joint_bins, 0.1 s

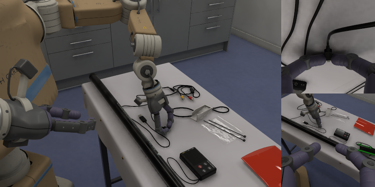R joints 86 45 -49 141 -64 -3 -155, 335 -53 300, 31 80 -52, 95 -31 9, 24, tips 0 -21 146, 0 20 147. L joints 90 51 -108 114 -58 -27 50, 426 299 1, 38 -5 -93, 13 99 0, 7, tips 0 13 130, 0 -11 130. Torso joints 469. Camera 564 -370 598, -28 79 -55, 95 32 -2

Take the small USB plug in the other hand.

126 126 126 124 128 126 132 48 128 128 128 128 128 128 133 129 130 132 121 132 133 0 128 128 128 128 128 128 128
